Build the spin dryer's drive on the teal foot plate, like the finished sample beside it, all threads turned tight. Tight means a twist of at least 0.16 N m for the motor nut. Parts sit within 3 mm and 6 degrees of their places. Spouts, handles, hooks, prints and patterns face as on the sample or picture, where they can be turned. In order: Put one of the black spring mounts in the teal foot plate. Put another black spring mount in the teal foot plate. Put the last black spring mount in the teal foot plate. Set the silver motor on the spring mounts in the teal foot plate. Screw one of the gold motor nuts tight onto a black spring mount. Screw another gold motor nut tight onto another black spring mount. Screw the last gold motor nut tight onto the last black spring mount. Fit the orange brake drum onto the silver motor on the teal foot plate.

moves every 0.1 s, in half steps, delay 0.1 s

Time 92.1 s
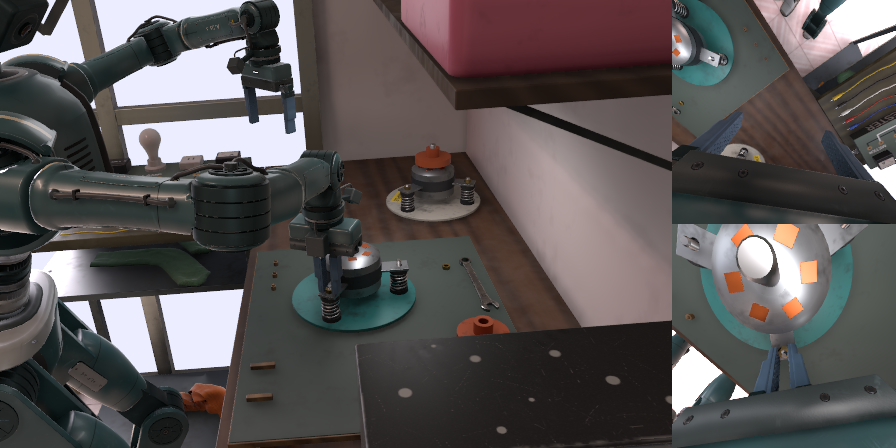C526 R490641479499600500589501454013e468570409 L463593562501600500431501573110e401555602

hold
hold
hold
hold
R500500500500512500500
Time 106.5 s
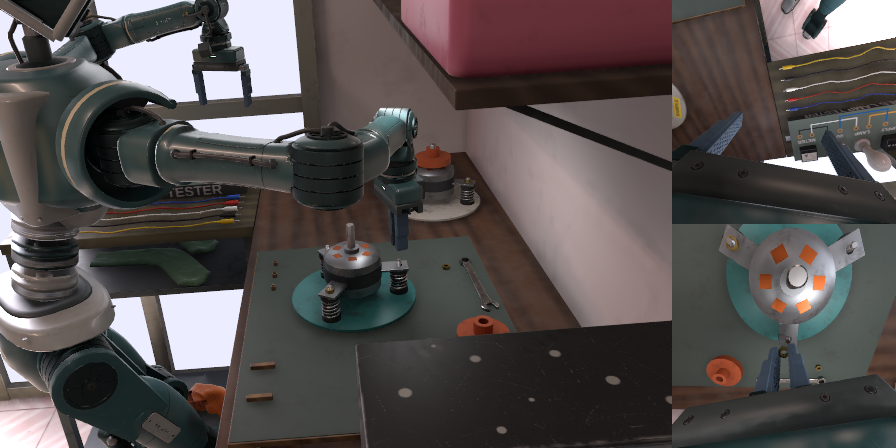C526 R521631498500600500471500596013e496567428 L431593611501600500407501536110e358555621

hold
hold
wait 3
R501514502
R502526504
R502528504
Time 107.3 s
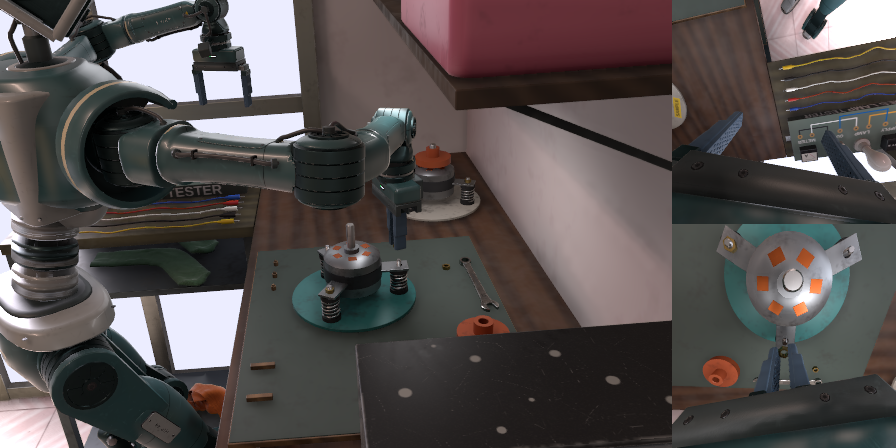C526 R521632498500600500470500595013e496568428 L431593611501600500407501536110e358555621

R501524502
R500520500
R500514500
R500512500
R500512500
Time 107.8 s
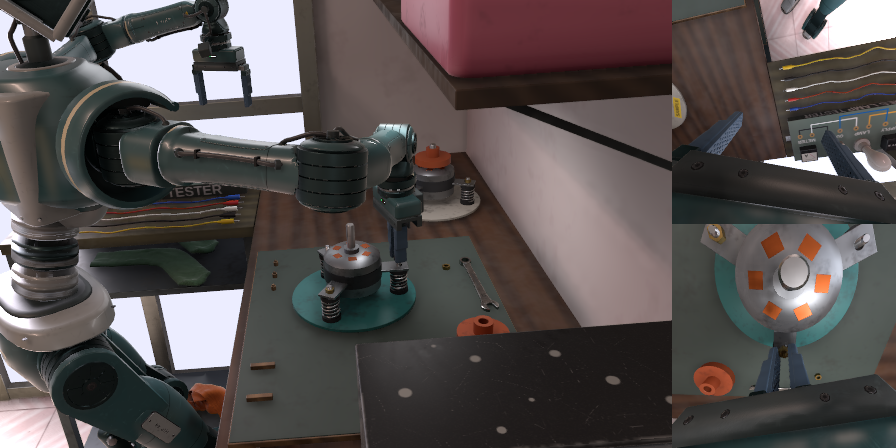C526 R521639499500600500470500595013e496569429 L431593611501600500407501536110e358555621

hold
hold
hold
R497500499500514500500
R497502499500536500500
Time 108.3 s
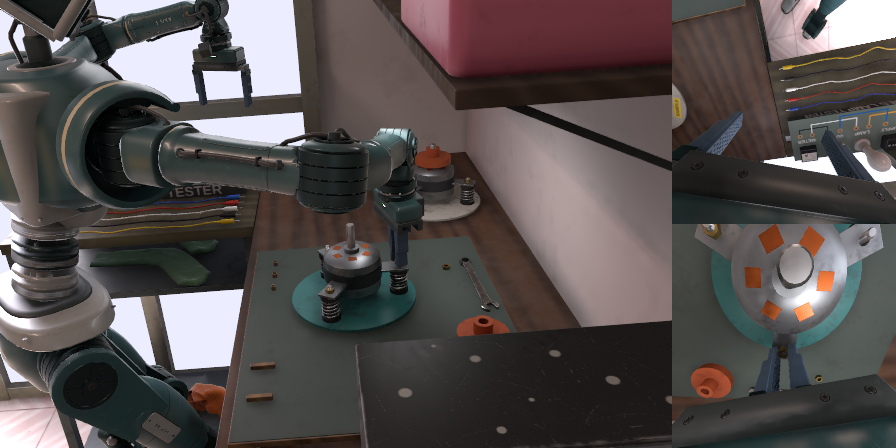C526 R521640499500600500470500595013e497570430 L431593611501600500407501536110e358555621

R499502498500566500500
R499502498500594500500e502496499
R497502499500606500500
R497502499502608499500
R497502499502608499500
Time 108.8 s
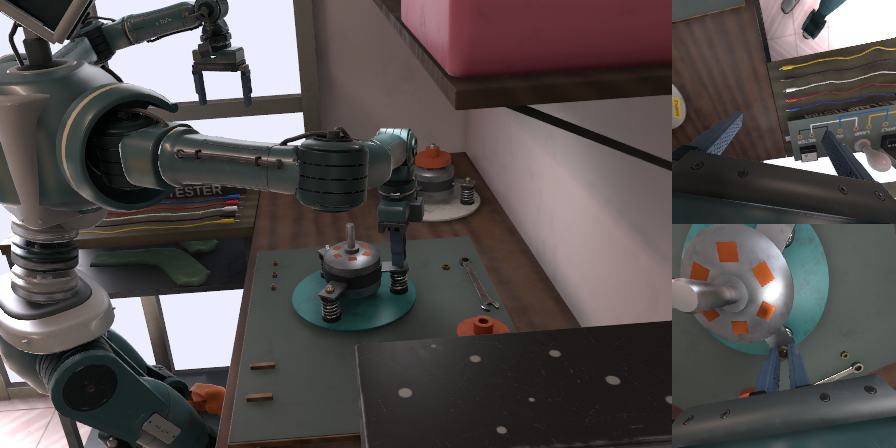C526 R521640499500600500537500593013e497569430 L431593611501600500407500536110e358555621

R497502499502608499500
R497502499502610499500e500498500
R498502501502610499500
R498502501502608499500
R498502501502608499500
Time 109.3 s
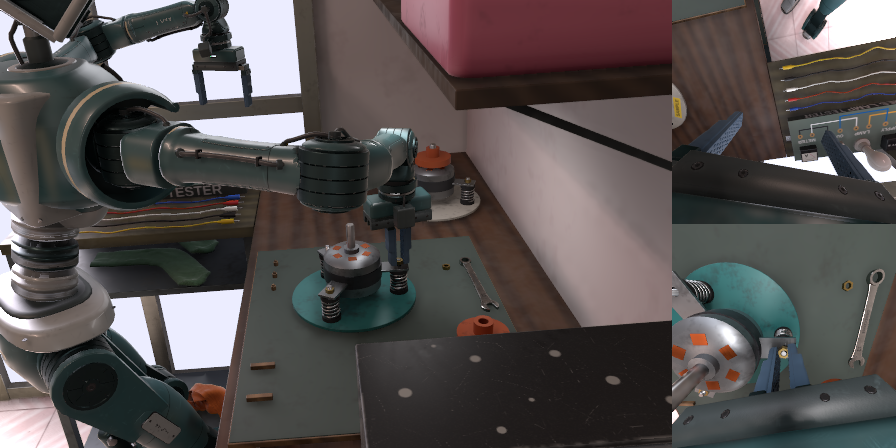C526 R521640499499600499599501516013e497570430 L431593611501600500407501537110e358555621

R498502501501608497500
R498502501501608497500e501494497
R498502501501610497500
R498502501501610497500
R498502501501608497500
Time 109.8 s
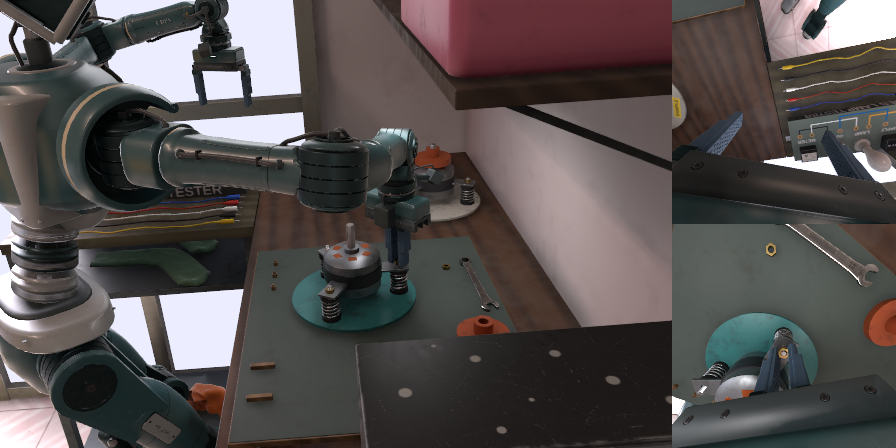C526 R521640499499600500564500423013e497570430 L431593611501600500407501536110e358555621

R500502500501608497500
R500502500502608499500
R500502500502608499500e500498500
R500502500501608497500
R500502500501608497500
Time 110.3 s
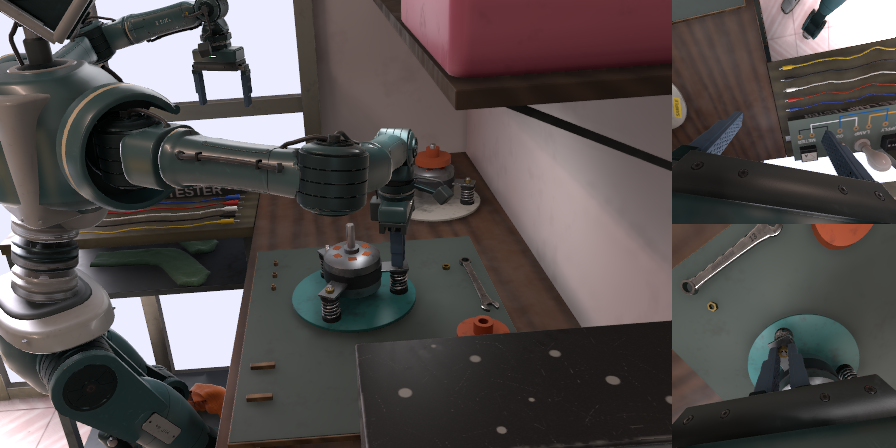C526 R521640499499600500467500406013e497570430 L431593611501600500407501537110e358555621

R500502500502608499500
R500502500502608499500
R500502500501608497500e500498500
R500502500501600497500
R500502500502562499500
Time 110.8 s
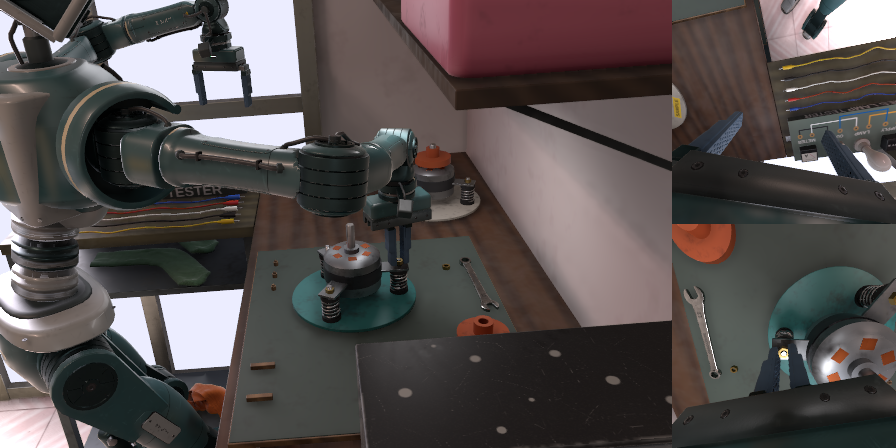C526 R521640499499600500402499480013e497571430 L431593611501600500407501536110e358555621

R499502498502522499500
hold
hold
R500500500500486500510
R500500500500466500509
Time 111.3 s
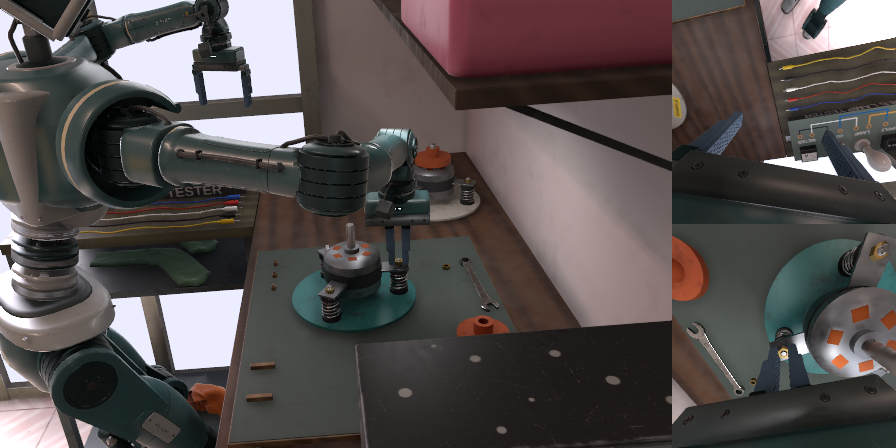C526 R521641499500600500400500508013e497571430 L431593611501600500407501536110e358555621

R500498500502434499500
R500498500500406500500
R500500500499394498500e502492499
R500500500499392498500
R500498500500392500500
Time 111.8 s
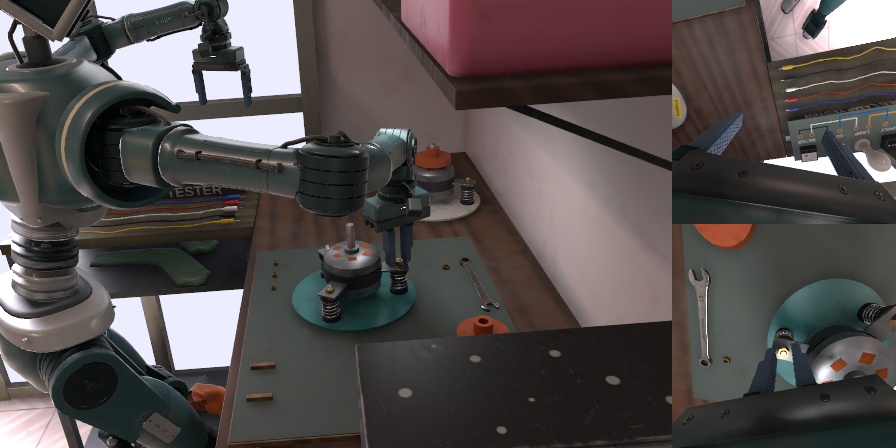C526 R521641499500600500417500444022e497570430 L431593611501600500407501536110e358555621

R500500500498390501500
R502500499498390501500
R501500502498392501500
R500500500500392500500
R500500500500390500500e501496502
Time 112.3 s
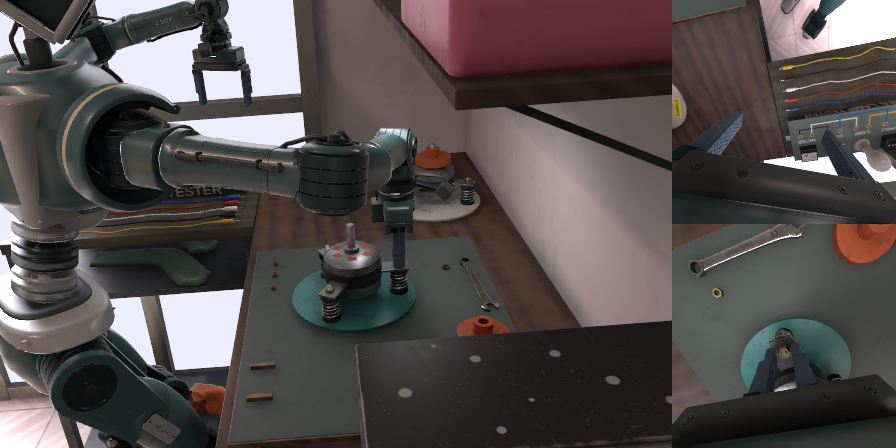C526 R521640499500600500507500400022e497571430 L431593611501600500407501536110e358555621

R500500500500390500500
R501500502500392500500
R499502498498392501500
R500500500498390501500
R500498500500390500500e502492499
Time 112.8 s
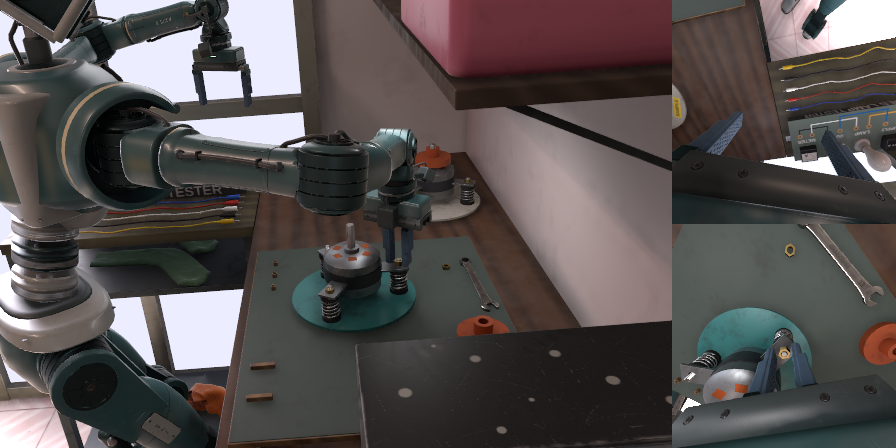C526 R521640499500600500590500456022e497570430 L431593611501600500407501536110e358555621

R500500500500392500500
R500500500500392500500
R500500500498390501500
R500500500497390499500
R500500500500392500500
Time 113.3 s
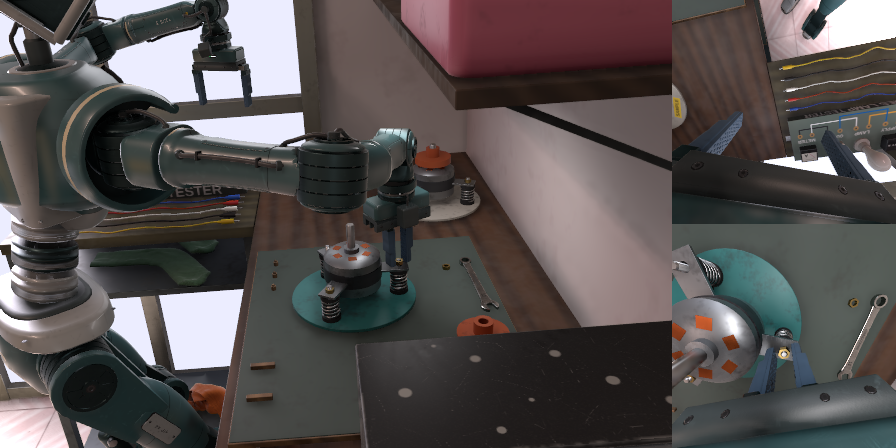C526 R521640499500600500583500556022e497570430 L431593611501600500407501536110e358555621

R500500500500392500500e501496502
R500500500498392501500
R500500500498390501500
R500500500498396501500
R500500500500426500500
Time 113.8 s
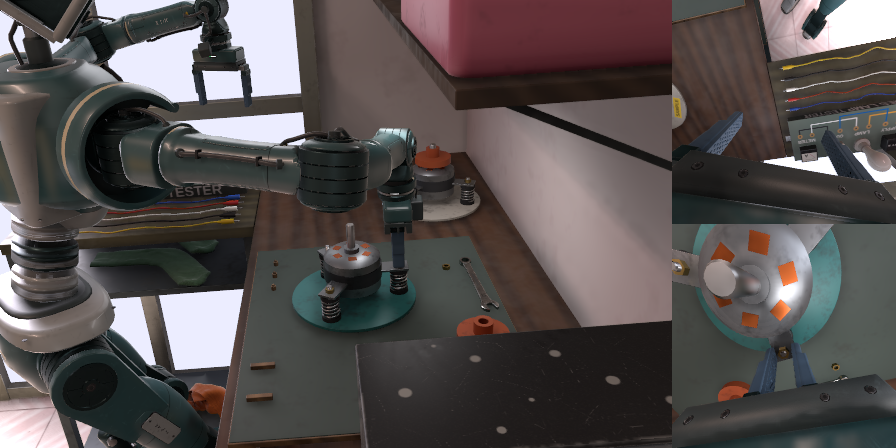C526 R521640499500600500494500600022e497570430 L431593611501600500407501536110e358555621

R500500500500462500486
R500500500500506500500
R500500500500546500500
R500502500500574500500e502492499
R500500500502592499500
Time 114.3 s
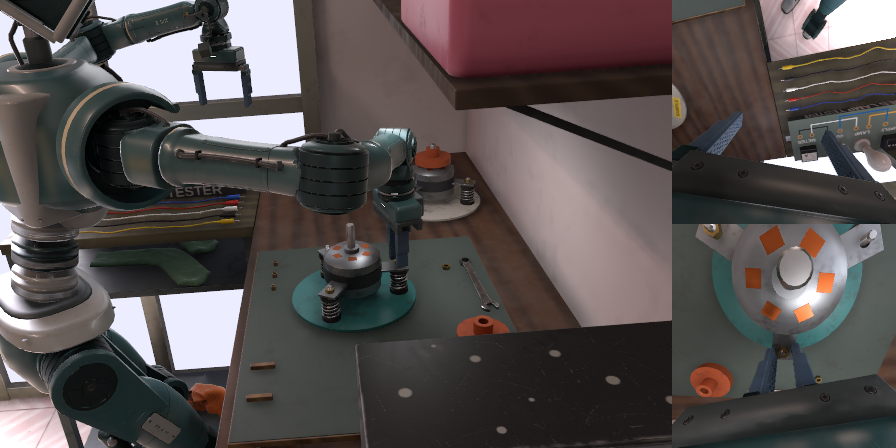C526 R521640499500600500475500597022e497570430 L431593611501600500407501536110e358555621

R500498500502600499500
R500500500502600499500
R498500501502600499500
R498500501502600499500
R498500501502600499500
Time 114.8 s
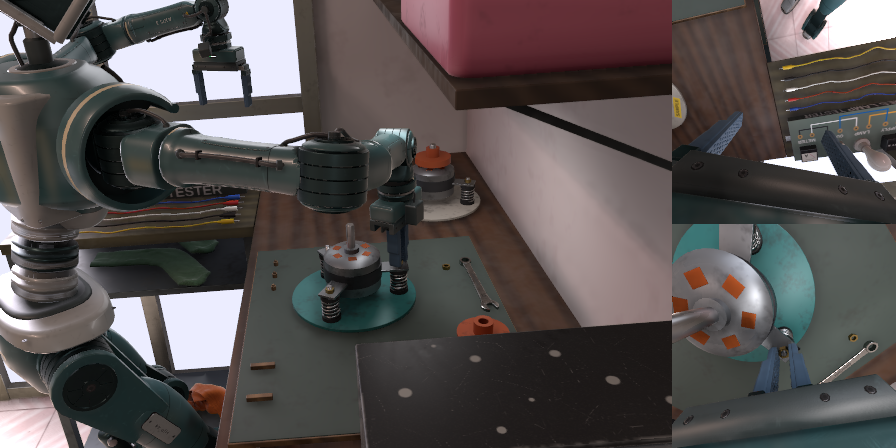C526 R521640499500600499562500578015e497570430 L431593611501600500407501536110e358555621

R498500501502602499500e501498502
R498500501504602498500
R499500503504600498500
R499500503504600498500
R501500502501600497500e501494497
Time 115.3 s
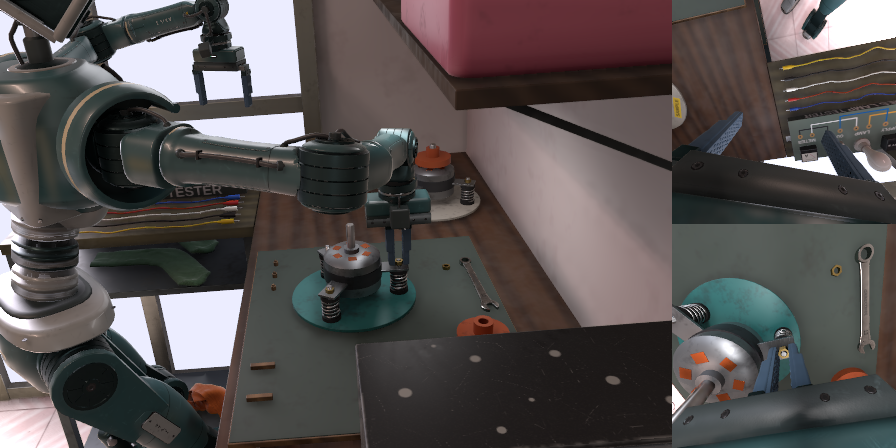C526 R521640499499600499600501493015e497570430 L431593611501600500407501537110e358555621

R500500500501600497500
R500500500501600497500
R500500500501600497500
R501500502501602497500
R501500502501602497500
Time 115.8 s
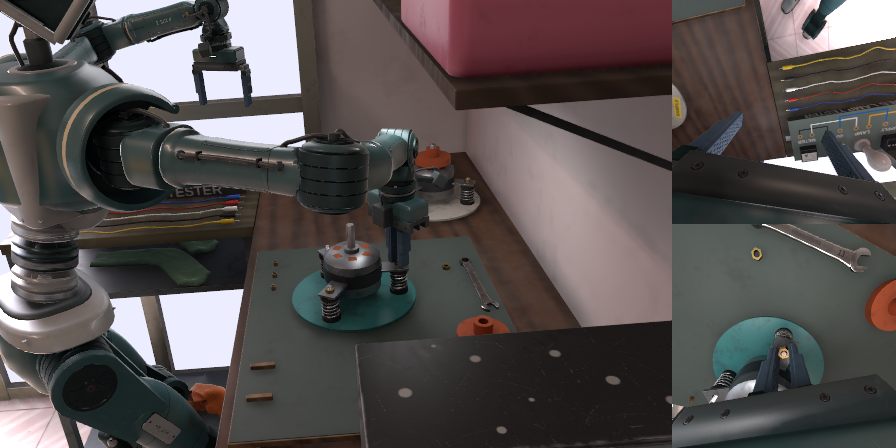C526 R521641499499600500551501414015e497570430 L431593611501600500407501536110e358555621

R500500500501600497500
R500500500499600498500e502496504
R500500500500600500500
R501500502500600500500
R500500500500602500500
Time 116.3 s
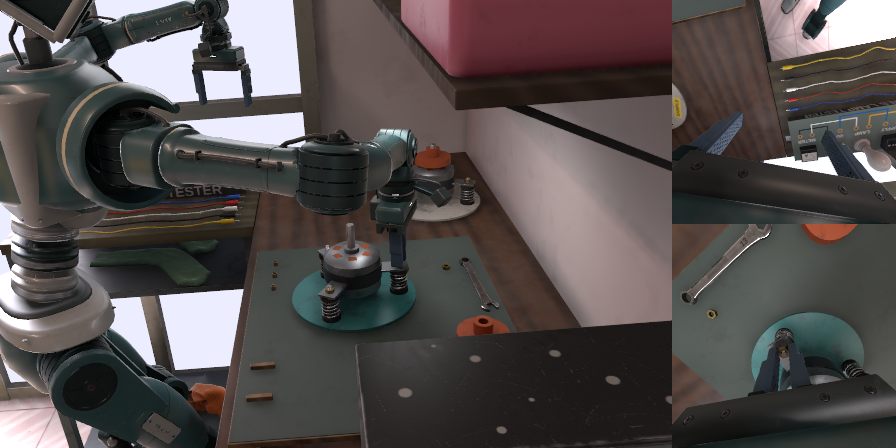C526 R521641499500600500459500409015e497570430 L431593611501600500407501537110e358555621

R500500500502602499500
R500500500502600499500e501498502
R500500500502600499500
R500500500502594499500
R500500500501558497500
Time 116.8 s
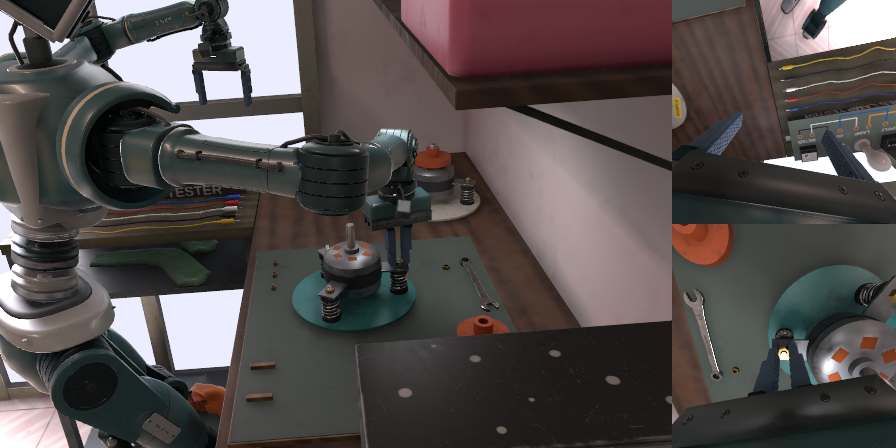C526 R521641499499600500402499482015e497570430 L431593611501600500407501536110e358555621

R500500500501520497500
hold
hold
R500500500499486498510
R500500500499466498508
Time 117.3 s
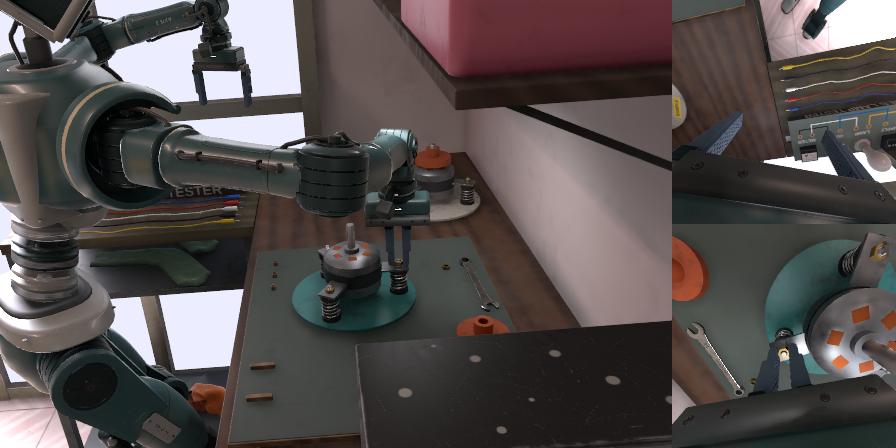C526 R521641499499600500400499508015e497571430 L431593611501600500407501536110e358555621

R501500502502436499500
R501500502500406500500e501496502
R500500500500394500500
R500500500500392500500
R499502498499392498500
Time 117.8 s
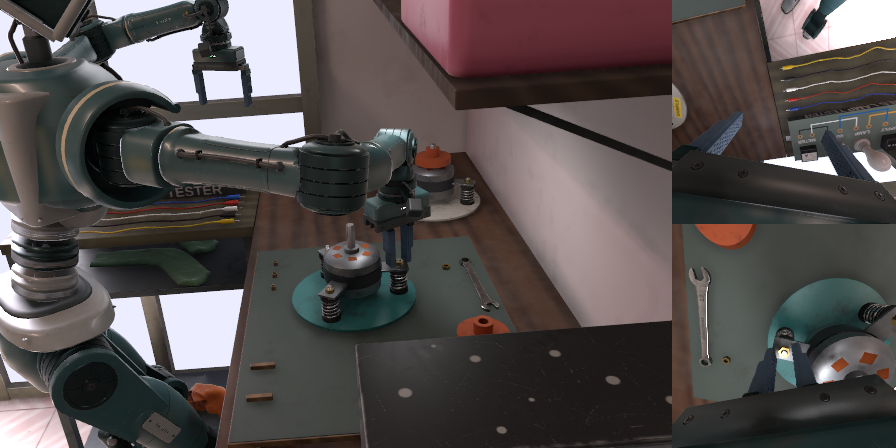C526 R521641499500600500417500444023e497570430 L431593611501600500407501537110e358555621

R500500500499390498500
R500498500498390501500e503496505
R500500500498392501500
R501500502500392500500
R500500500500390500500
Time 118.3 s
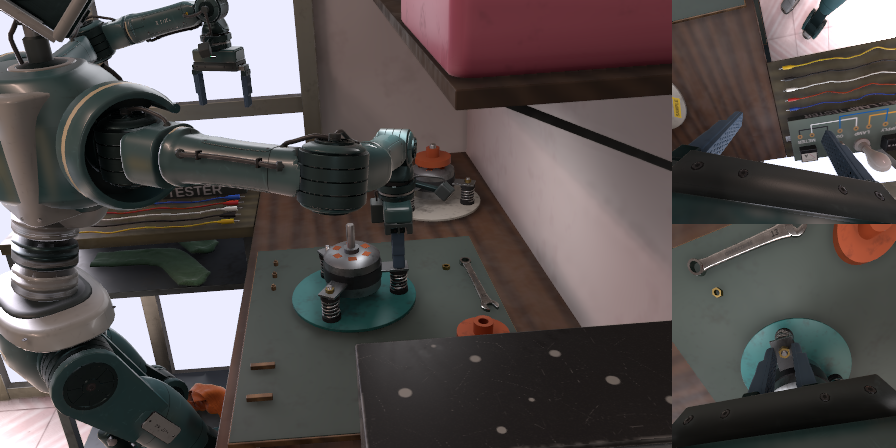C526 R521641499500600500507500400023e497570430 L431593611501600500407501536110e358555621

R502500499498390501500e502496504
R500500500498392501500
R500500500500392500500
R500500500500390500500
R500500500500390500500
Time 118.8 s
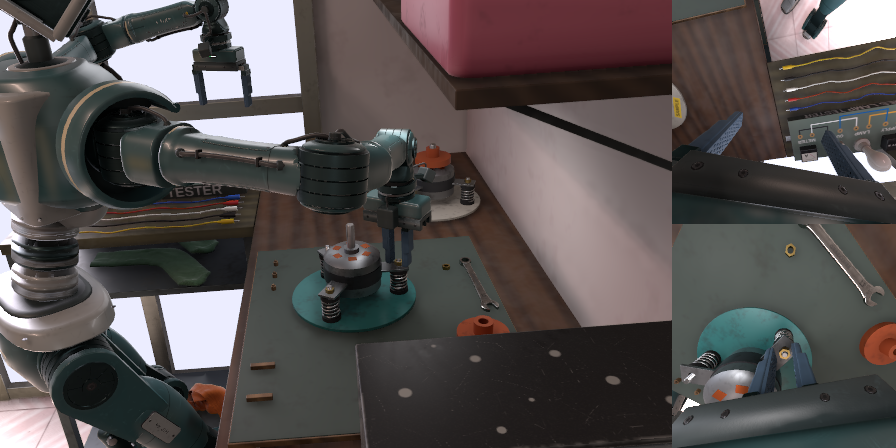C526 R521641499500600500590500456023e497570430 L431593611501600500407501536110e358555621

R500500500498392501500e502494499
R500500500498392501500
R500498500500392500500
R499500498500390500500
R500500500498390501500
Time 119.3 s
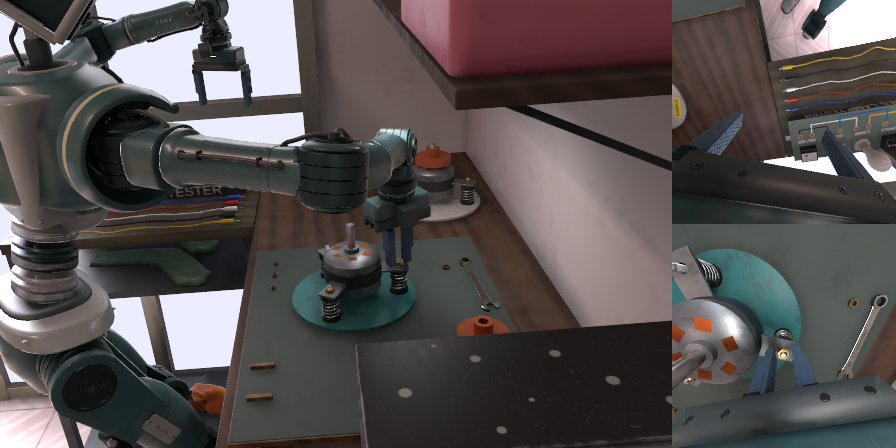C526 R521641499500600500583500555023e497570430 L431593611501600500407501536110e358555621

R500500500498392501500e502494504
R500500500500392500500
R500500500500392500500
R500502500498396501500
R501500502500424500500
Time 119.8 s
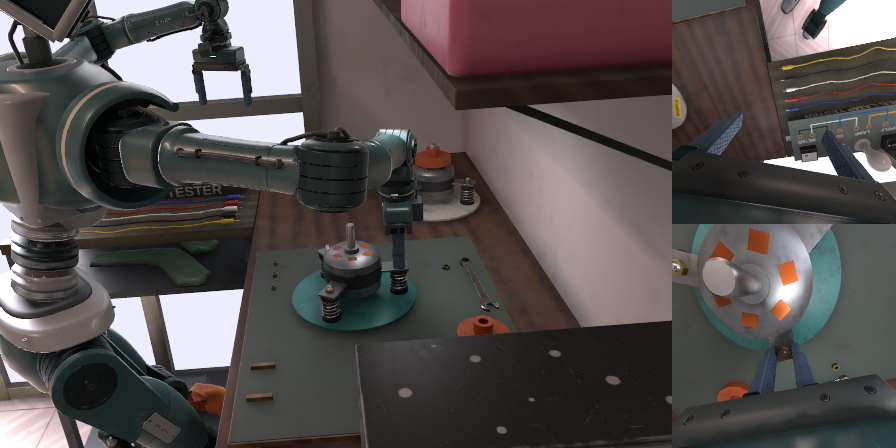C526 R521641499500600500494500600023e497570430 L431593611501600500407501536110e358555621

R500500500500462500485
R499500498500508500500
R500500500500546500500
R498500501500574500500
R498500501500592500500e502494499
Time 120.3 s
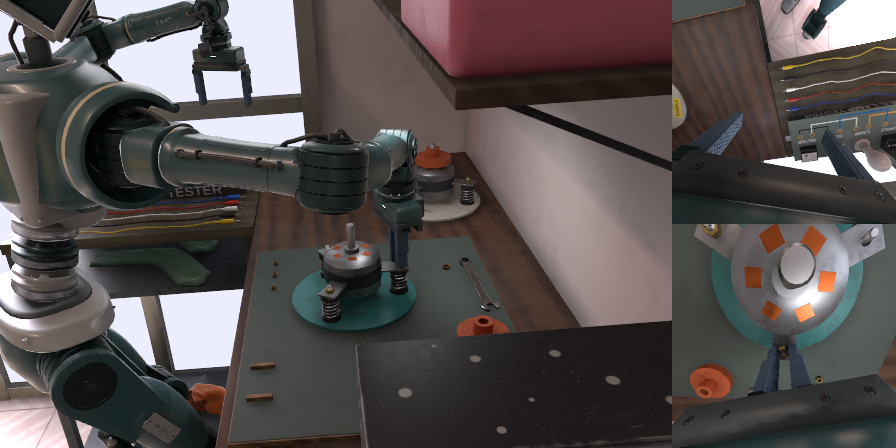C526 R521641499500600500475500597015e497570430 L431593611501600500407501536110e358555621

R498500501502600499500
R498500501502600499500
R498500501502600499500
R499500503502600499500
R499500503502600499500
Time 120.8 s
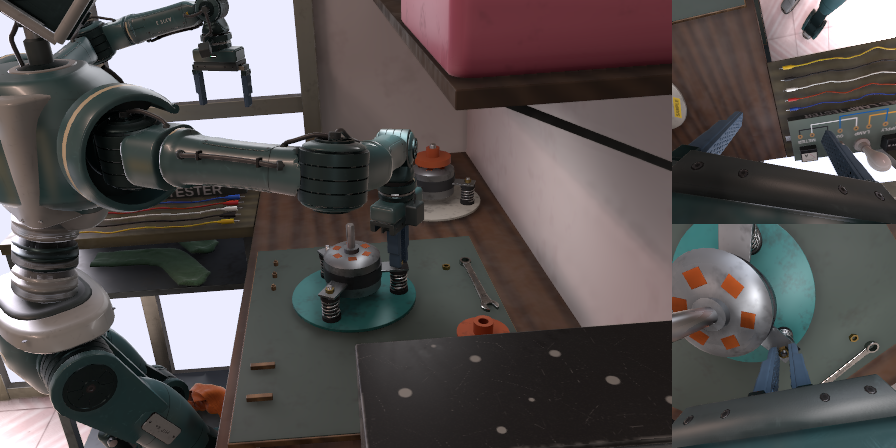C526 R521641499500600499563501578014e497570430 L431593611501600500407501536110e358555621

R499500503502600499500e501498502
R499500503502602499500
R499500503501602497500
R499500503501600497500
R501500502503600496500e500498500
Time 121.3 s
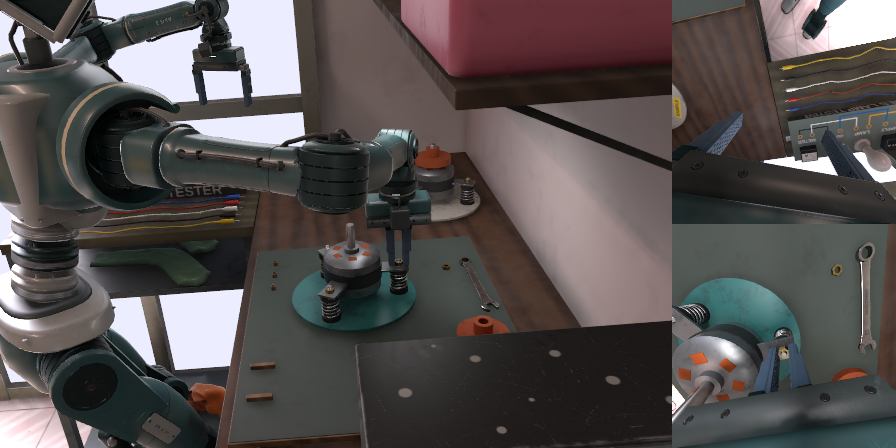C526 R521641499499600499600501492014e497570430 L431593611501600500407500537110e358555621

R501500502503600496500
R501500502501600497500
R501500502501600497500
R501500502501602497500
R501500502501602497500e501498502
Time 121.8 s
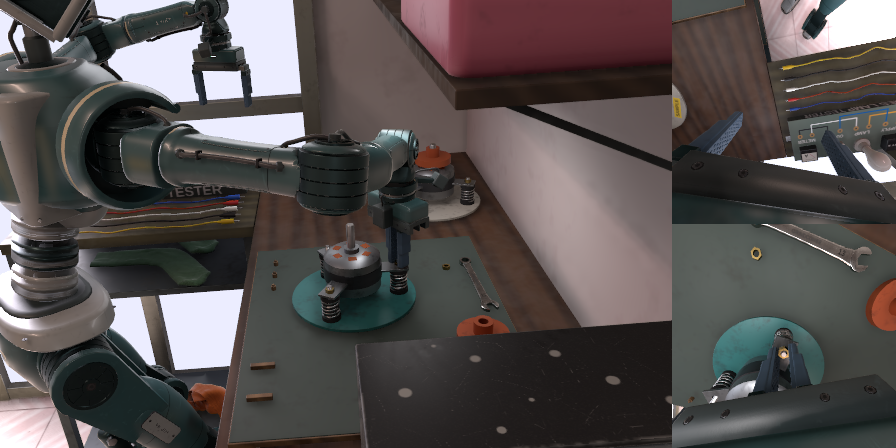C526 R521641499499600500551501414014e497570430 L431593611501600500407501536110e358555621

R501500502501600497500
R501500502499600498500
R501500502499600498500
R501500502499600498500e502498504
R501500502499600498500
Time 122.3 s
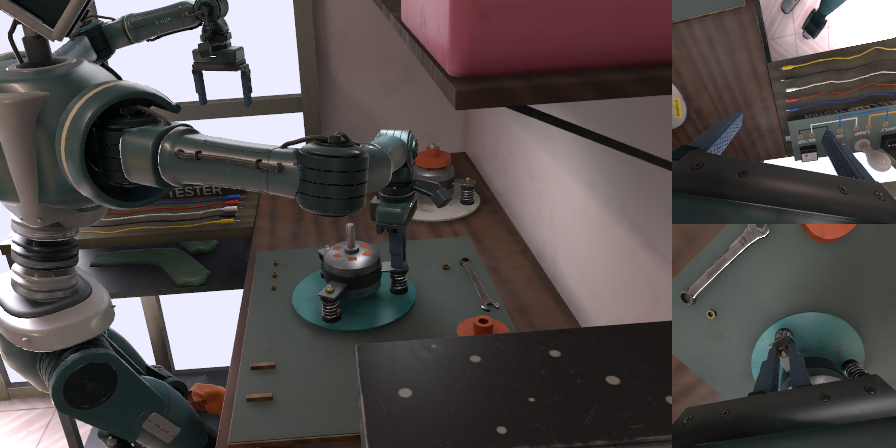C526 R521641499499600500458500409014e497571430 L431593611501600500407501536110e358555621

R501500502499602498500
R500500500502602499500
R500500500502600499500e501498502
R500500500502592499500
R501500502501558497500
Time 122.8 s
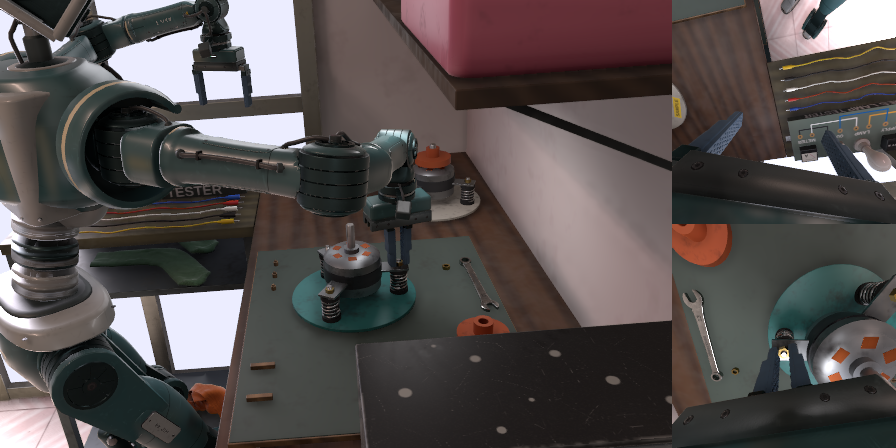C526 R521641499499600500402499482014e497570430 L431593611501600500407501536110e358555621

hold
R500500500501504497500
hold
hold
R500500500501486497510
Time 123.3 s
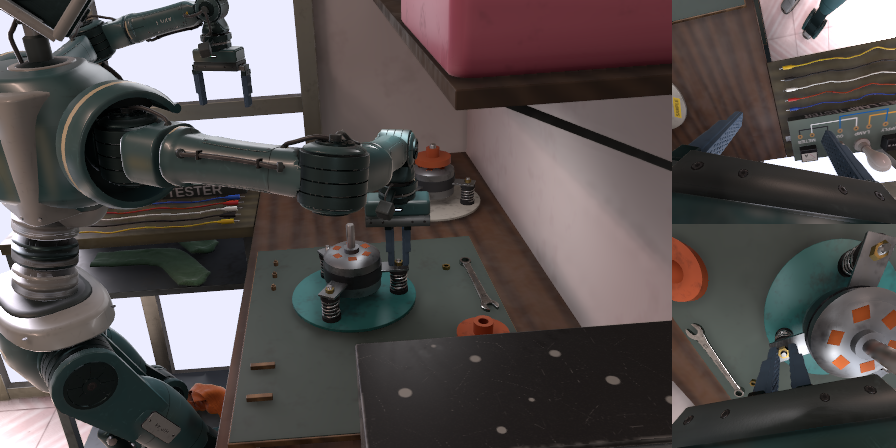C526 R521641499499600500400499509014e497571430 L431593611501600500407501536110e358555621

R500500500501466497508
R500500500501434497500
R500500500500406500500
R500500500500394500500
R501500502499392498500e502496504
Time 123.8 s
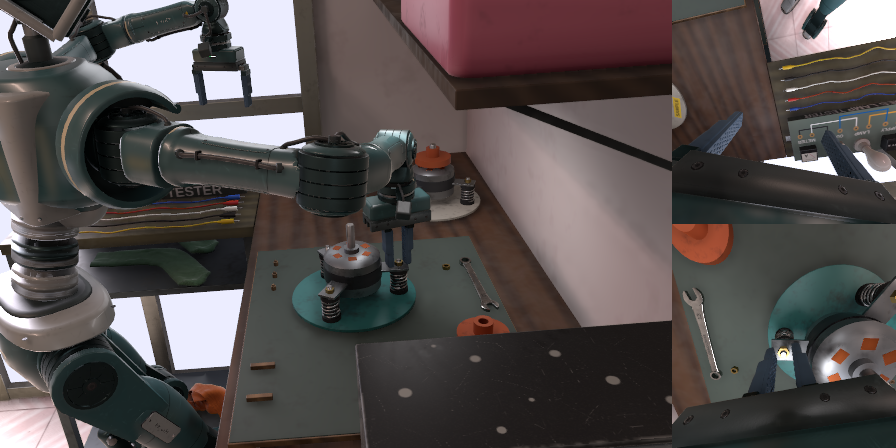C526 R521641499500600500407500462022e497571430 L431593611501600500407501536110e358555621

R502500499497392499500
R500500500498390501500
R500500500500390500500
R500500500500392500500
R500500500498392501500e502492499
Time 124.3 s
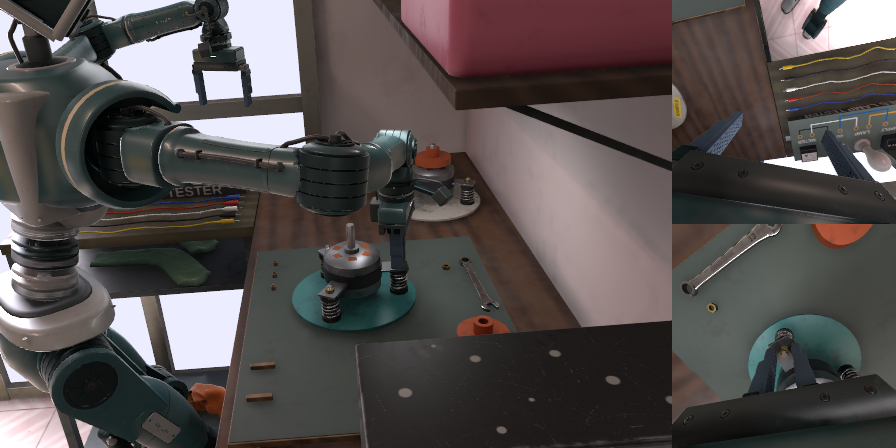C526 R521641499500600500486500401022e497571430 L431593611501600500407501536110e358555621

R500500500498390501500
R500498500500390500500
R499500498500392500500
R500500500500392500500
R500500500498392501500
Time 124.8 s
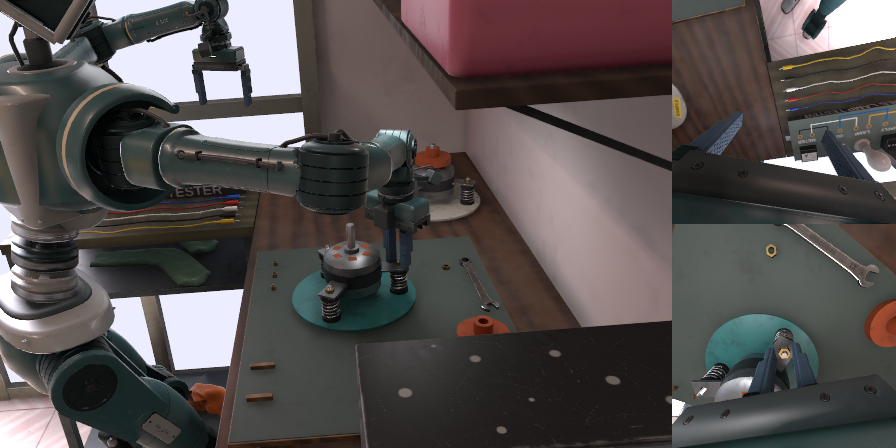C526 R521641499500600500578500438022e497570430 L431593611501600500407501536110e358555621

R500502500498392501500e502496504
R500500500500390500500
R500500500500390500500
R500500500498392501500
R500500500498392501500
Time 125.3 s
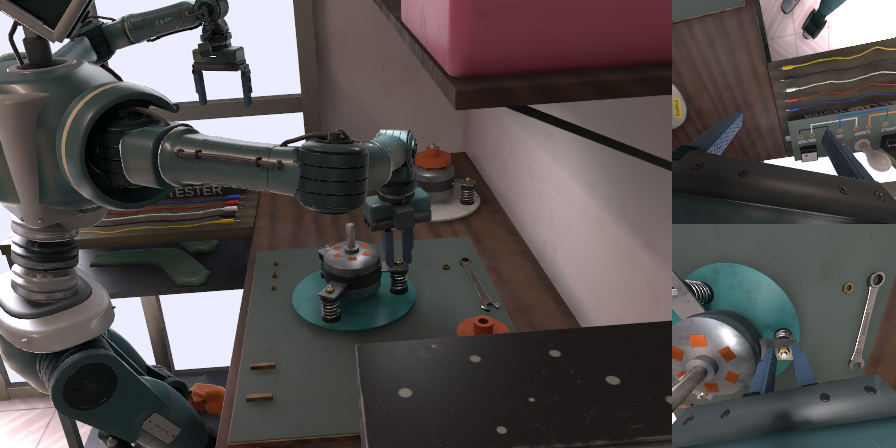C526 R521641499500600500593500537022e497570430 L431593611501600500407501537110e358555621

R500500500500390500500e501496502
R500500500500390500500
R500500500500392500500
R500500500498392501500
R500500500497396499500
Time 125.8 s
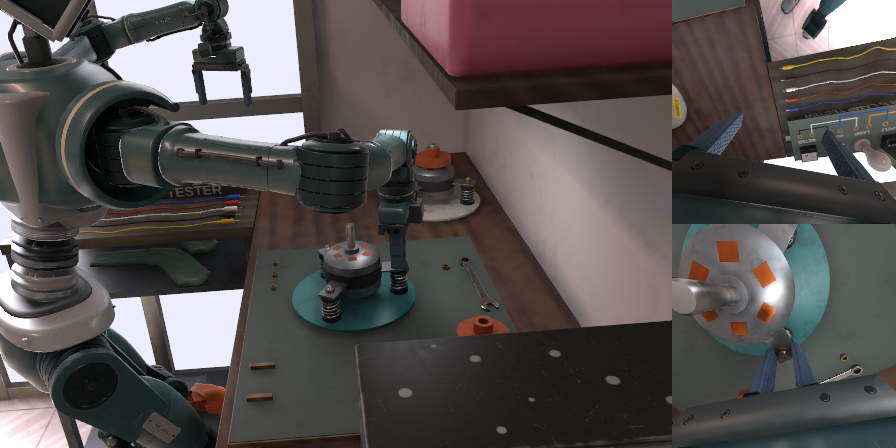C526 R521641499500600500515500599022e497570430 L431593611501600500407501536110e358555621

R500500500500426500500
R500500500500462500485
R502500499500506500500
R500500500500546500500e502492499
R500500500502578499500
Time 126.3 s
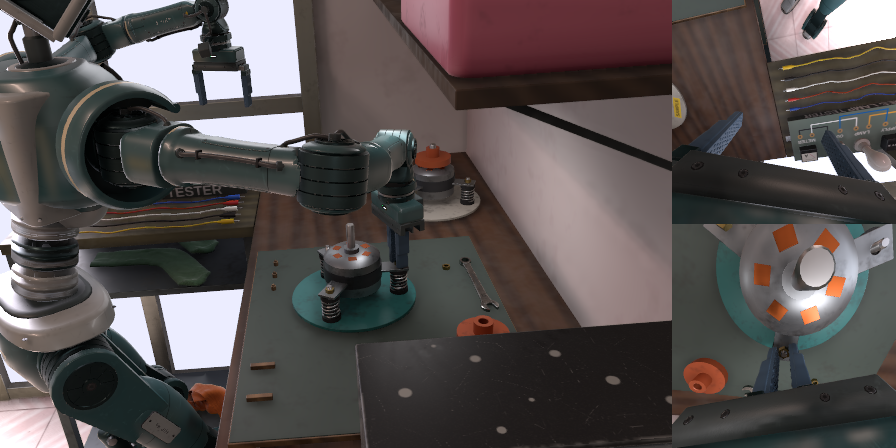C526 R521641499500600500465500593015e497570430 L431593611501600500407501536110e358555621

R500500500502598499500
R500500500502608499500
R501500502502610499500
R501500502502610499500
R501500502502608499500e500498500
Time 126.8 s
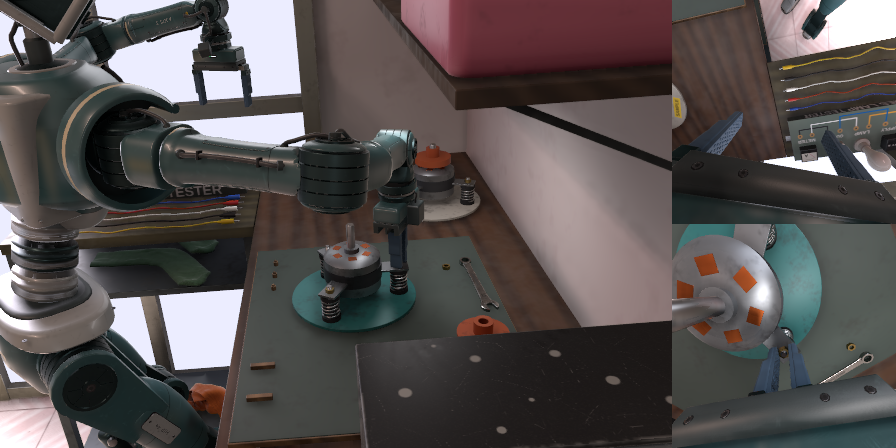C526 R521641499500600499552501585014e497570430 L431593611501600500407501536110e358555621

R501500502504608498500
R501500502504610498500
R501500502503610496500
R501500502503608496500e501494497
R501500502503608496500
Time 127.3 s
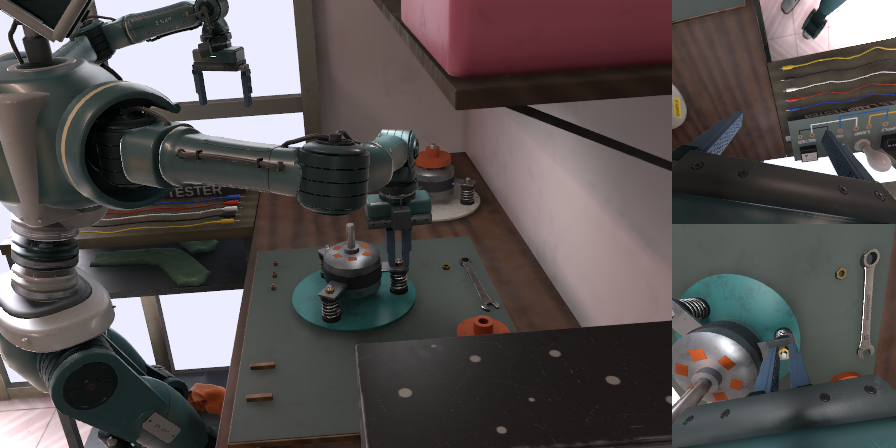C526 R521641499499600499600501498014e497571430 L431593611501600500407501537110e358555621

R501500502501610497500
R501500502500610496500
R501500502500608496500
R501500502500608496500
R501500502500608496500e501496502
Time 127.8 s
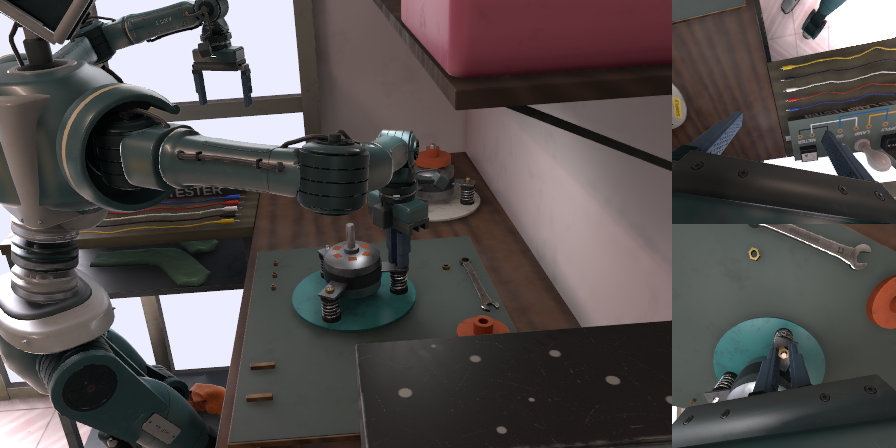C526 R521641499498600500549501413014e497570430 L431593611501600500407501537110e358555621

R501500502501608497500
R501500502499610498500
R501500502499610498500
R501500502499608498500
R501500502501608497500
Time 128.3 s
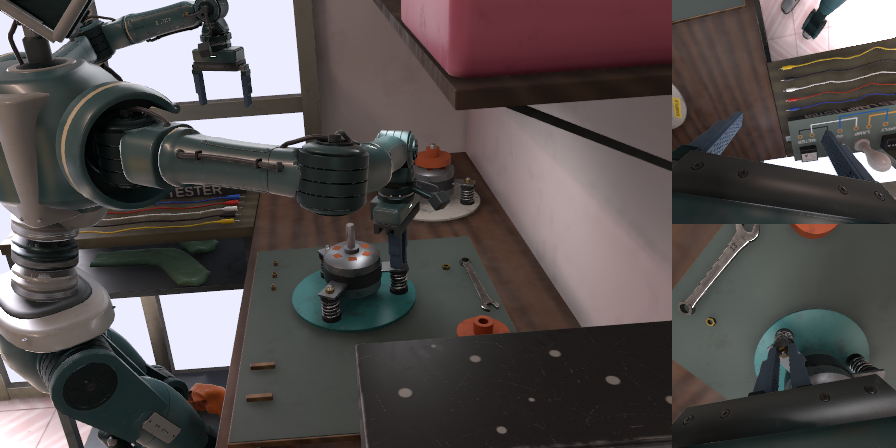C526 R521641499499600500449500414014e497571430 L431593611501600500407501537110e358555621

R501500502502610499500e501498502
R501500502502610499500
R501500502502600499500
R501500502502562499500
R501500502502522499500
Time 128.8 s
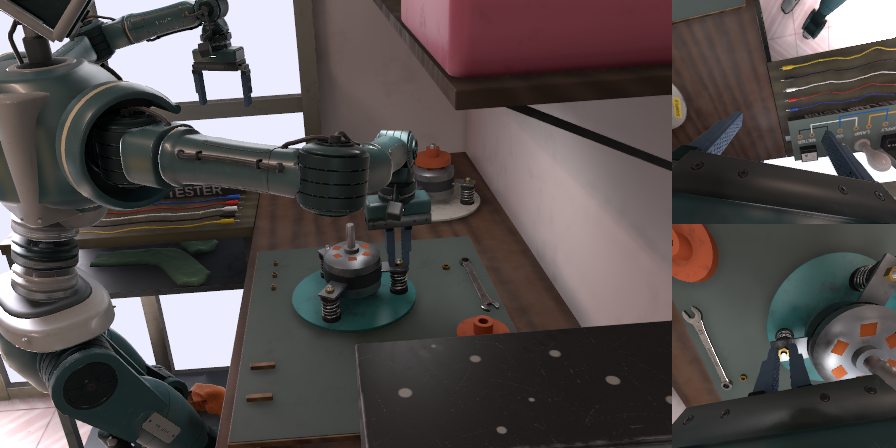C526 R521641499499600500400499498014e497571430 L431593611501600500407501536110e358555621

hold
hold
R500500500501486497510
R500500500501466497508
R500500500500436500500
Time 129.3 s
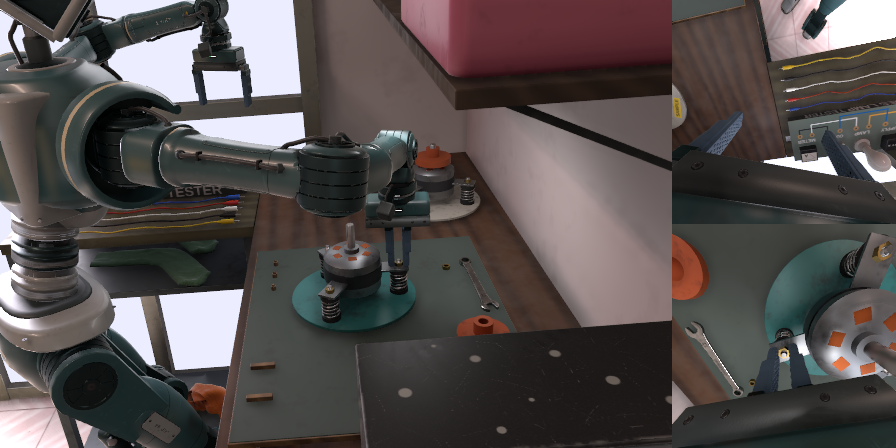C526 R521641499500600500400500504020e497571430 L431593611501600500407501536110e358555621

R500500500498406501500e502496504
R499500498498394501500
R500500500500392500500
R499502498500390500500
R500500500500390500500e502492499
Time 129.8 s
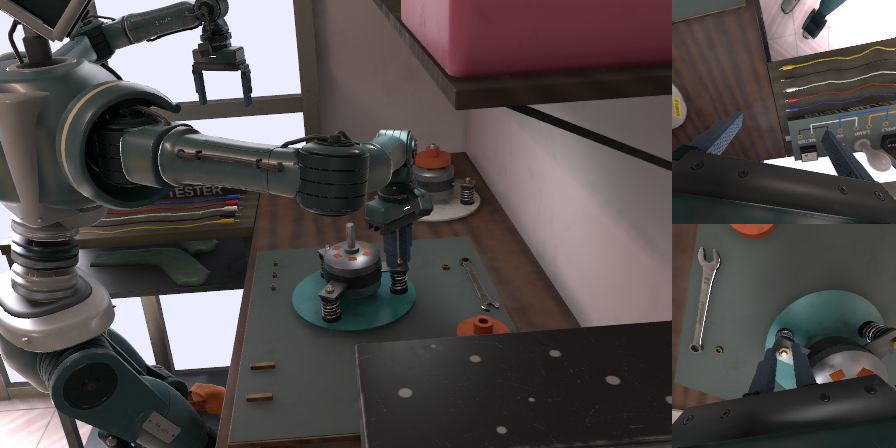C526 R521641499500600500430500428022e497571430 L431593611501600500407501536110e358555621

R500500500498392501500
R500498500498392501500
R500500500500392500500
R502500499500390500500
R500500500498390501500
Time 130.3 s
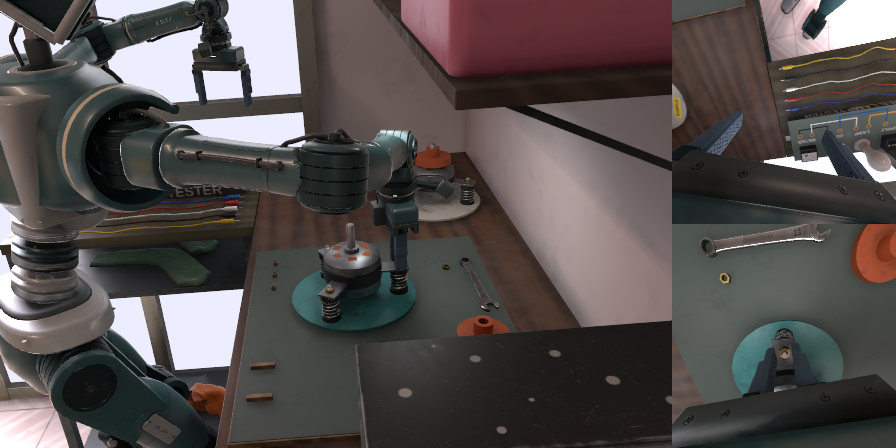C526 R521641499500600500527500404022e497570430 L431593611501600500407501536110e358555621

R500500500498392501500
R500500500500392500500e500496500
R500500500500392500500
R500500500500390500500
R500502500500390500500
